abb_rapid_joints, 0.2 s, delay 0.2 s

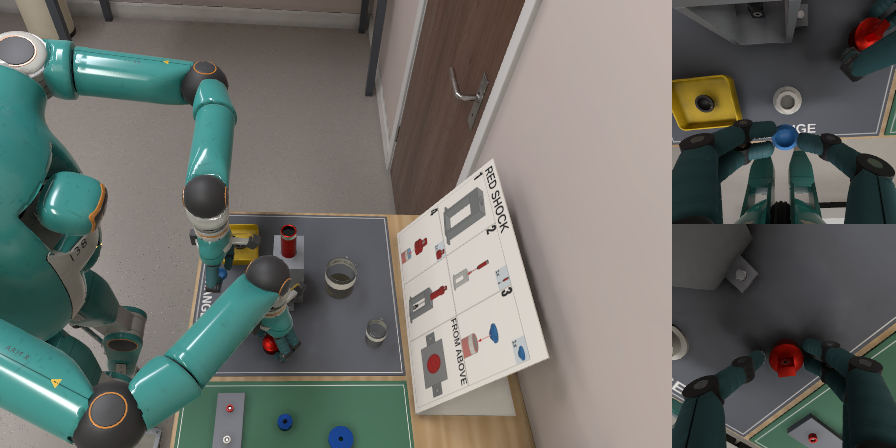R joints 74 43 -67 87 -102 86 -81, 492 -138 18, 0 0 -100, 74 -67 0, 41, tips 0 -30 145, 12 29 146, -12 29 146. L joints 86 27 -70 98 -98 92 -8, 388 -27 83, 0 0 -100, -9 -100 0, 20, tips 0 21 130, 12 -15 131, -12 -17 131. Torso joints 487. Base. Camera 543 -592 972, 7 62 -78, 100 -2 7
T_ROB_R: MoveAbsJ [73.5,43.2,-66.9,87.0,-102.1,86.3,-80.9], vmax, fine, tool0;
T_ROB_R: g_MoveTo 41.4;
T_ROB_R: Set_thumb [0.0,-29.5,144.7];
T_ROB_R: Set_index [11.5,28.5,146.2];
T_ROB_R: Set_middle [-11.5,29.4,145.9];
T_ROB_L: MoveAbsJ [85.7,27.0,-70.0,98.2,-98.0,92.4,-7.8], vmax, fine, tool0;
T_ROB_L: g_MoveTo 20.4;
T_ROB_L: Set_thumb [0.0,21.3,129.6];
T_ROB_L: Set_index [11.5,-15.1,130.9];
T_ROB_L: Set_middle [-11.5,-17.2,131.0];
Set_torso [486.7];
Set_base [0.0,0.0,0.0];

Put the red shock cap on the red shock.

T_ROB_R: MoveAbsJ [73.5,43.2,-67.0,86.9,-102.2,86.2,-80.9], vmax, fine, tool0;
T_ROB_R: g_MoveTo 15.1;
T_ROB_R: Set_thumb [0.0,-24.2,145.3];
T_ROB_R: Set_index [11.5,23.6,146.9];
T_ROB_R: Set_middle [-11.5,24.2,146.5];
T_ROB_L: MoveAbsJ [90.3,30.0,-63.4,103.3,-90.6,98.9,27.0], vmax, fine, tool0;
T_ROB_L: g_MoveTo 5.5;
T_ROB_L: Set_thumb [0.0,18.7,128.5];
T_ROB_L: Set_index [11.5,-13.3,130.3];
T_ROB_L: Set_middle [-11.5,-15.7,130.5];
Set_base [-0.2,0.1,0.0];
